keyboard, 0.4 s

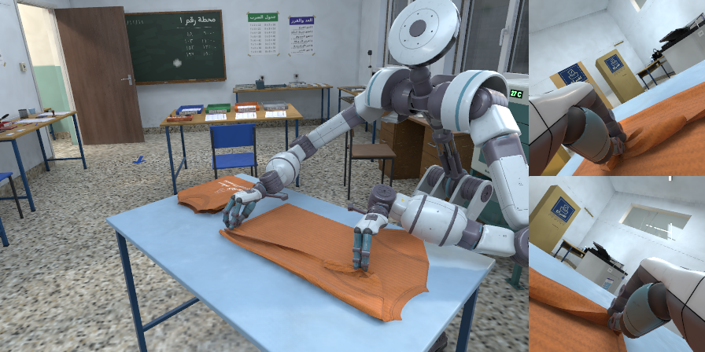R -146 629 1204, -47 78 -42, -57 -63 -53, 0, tips 21 48 154, 30 64 155, 5 59 152. L 261 624 918, -23 83 -51, 36 56 75, 0, tips 20 -48 153, 30 -62 155, 6 -60 154. Base. Camera 666, -1 34 94, 100 4 0

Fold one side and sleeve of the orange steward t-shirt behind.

R> f2 s1 L> a1 f5 s1
